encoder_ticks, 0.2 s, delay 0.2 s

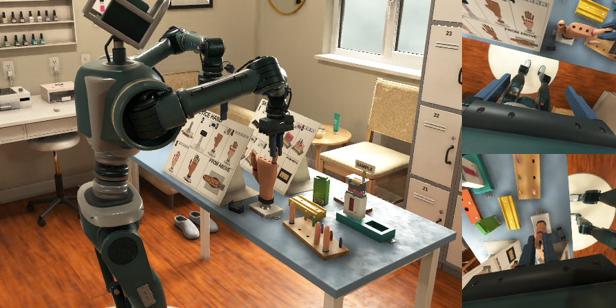R joints 109 13 -121 81 113 -69 136, 508 -57 232, 1 -2 -100, -98 -21 -1, 15. L joints 111 30 -89 118 -68 91 -79, 335 65 356, 0 0 -100, 21 -98 0, 110. Torso joints 494. Base. Camera -262 -1443 806, 38 86 -35, 92 -40 1
3293,2200,673,2974,3336,1262,3599,15,3311,2384,1033,3389,1269,3086,1149,110,494,0,0,2048

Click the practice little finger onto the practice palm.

3299,2203,678,2977,3339,1253,3599,0,3312,2384,1034,3389,1270,3086,1149,110,494,0,0,2048
